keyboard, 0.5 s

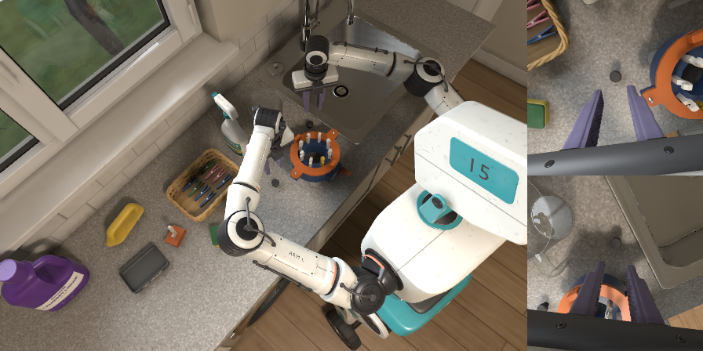R 82 1056 731, 0 100 0, 98 0 18, 31. L -51 1064 520, 0 100 0, 85 0 53, 35. Base. Camera 1211, -7 91 42, 100 8 0

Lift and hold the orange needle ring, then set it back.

R> d31 r7 s102 e31 L> r21 e6
